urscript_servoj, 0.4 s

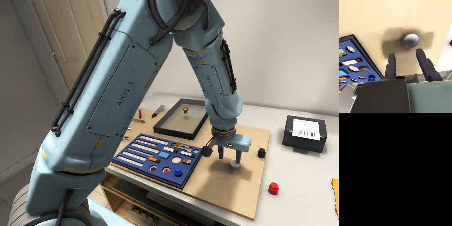R joints 30 36 12 117 -22 31 -16, 486 -163 61, 3 0 -100, 0 -100 0, 41. Torso joints 502. Base. Camera 16 -303 499, 72 50 -48, 51 -85 -12
servoj([0.5284, 0.6284, 0.2099, 2.0394, -0.3884, 0.5454, -0.2767])
rq_move(111)
set_torso([0.502])
set_base([0.000, 0.000, 0.0000])

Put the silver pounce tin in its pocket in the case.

servoj([0.5432, 0.6653, 0.2001, 1.9756, -0.4096, 0.6086, -0.3211])
